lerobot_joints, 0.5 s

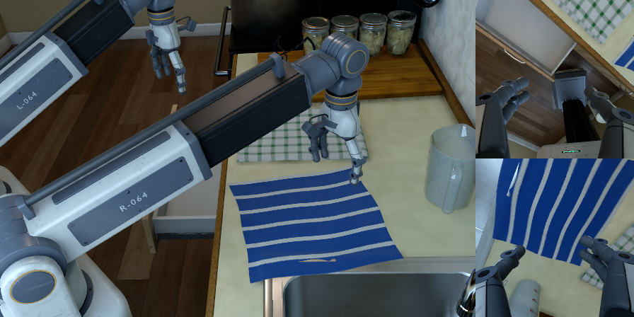R joints 13 102 188 0 -103 -93, 629 -301 1044, -1 0 -100, 17 99 0, 83, tips 0 -54 146, 12 46 147, -12 46 147. L joints -3 112 120 0 -112 82, 551 141 1115, 0 1 -100, -19 -98 -1, 84, tips 0 54 146, 12 -46 147, -12 -46 147. Torso joints 649. Camera -27 -782 1693, 50 61 -61, 73 -67 -7
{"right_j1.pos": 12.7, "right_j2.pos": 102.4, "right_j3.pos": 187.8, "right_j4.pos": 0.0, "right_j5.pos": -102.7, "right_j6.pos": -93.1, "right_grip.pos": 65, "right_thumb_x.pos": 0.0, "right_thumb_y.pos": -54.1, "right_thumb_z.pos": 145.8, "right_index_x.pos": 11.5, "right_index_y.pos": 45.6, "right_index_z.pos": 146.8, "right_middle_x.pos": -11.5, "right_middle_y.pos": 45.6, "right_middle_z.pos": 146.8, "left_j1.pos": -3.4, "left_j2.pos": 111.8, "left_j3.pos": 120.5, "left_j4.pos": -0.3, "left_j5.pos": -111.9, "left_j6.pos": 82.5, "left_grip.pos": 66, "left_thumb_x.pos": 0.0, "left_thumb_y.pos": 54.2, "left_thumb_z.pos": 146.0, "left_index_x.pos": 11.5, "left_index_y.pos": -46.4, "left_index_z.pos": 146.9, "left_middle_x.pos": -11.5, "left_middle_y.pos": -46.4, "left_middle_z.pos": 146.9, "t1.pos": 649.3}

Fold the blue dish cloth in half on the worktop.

{"right_j1.pos": 13.6, "right_j2.pos": 100.3, "right_j3.pos": 201.0, "right_j4.pos": -0.1, "right_j5.pos": -100.5, "right_j6.pos": -85.7, "right_grip.pos": 41, "right_thumb_x.pos": 0.0, "right_thumb_y.pos": -37.7, "right_thumb_z.pos": 145.8, "right_index_x.pos": 11.5, "right_index_y.pos": 30.5, "right_index_z.pos": 146.9, "right_middle_x.pos": -11.5, "right_middle_y.pos": 30.5, "right_middle_z.pos": 146.9, "left_j1.pos": -16.4, "left_j2.pos": 107.6, "left_j3.pos": 107.5, "left_j4.pos": -0.2, "left_j5.pos": -107.6, "left_j6.pos": 86.1, "left_grip.pos": 42, "left_thumb_x.pos": 0.0, "left_thumb_y.pos": 38.1, "left_thumb_z.pos": 146.1, "left_index_x.pos": 11.5, "left_index_y.pos": -31.7, "left_index_z.pos": 146.9, "left_middle_x.pos": -11.5, "left_middle_y.pos": -31.7, "left_middle_z.pos": 146.9, "t1.pos": 649.3}
